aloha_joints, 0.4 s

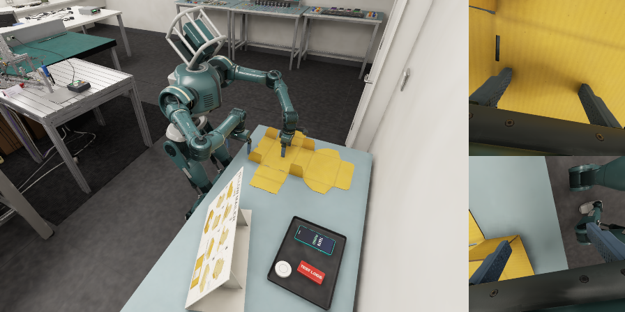R joints 82 39 -91 129 -98 89 0, 320 -108 67, 0 0 -100, -100 0 0, 110. L joints 87 14 -104 70 -88 75 -125, 535 60 15, 1 0 -100, 0 -100 0, 97. Torso joints 341. Base. Camera 780 -1046 926, -35 67 -66, 89 45 -1
[1.519, 0.252, -1.809, 1.219, -1.534, 1.316, -2.177, 0.89, 1.430, 0.678, -1.583, 2.243, -1.715, 1.560, 0.001, 1.00, 0.341, 0.000, 0.000, 0.000]

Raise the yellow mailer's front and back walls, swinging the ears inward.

[1.504, 0.239, -1.818, 1.197, -1.539, 1.310, -2.181, 0.89, 1.522, 0.645, -1.547, 2.030, -1.604, 1.583, -0.182, 1.00, 0.335, 0.000, 0.000, 0.000]
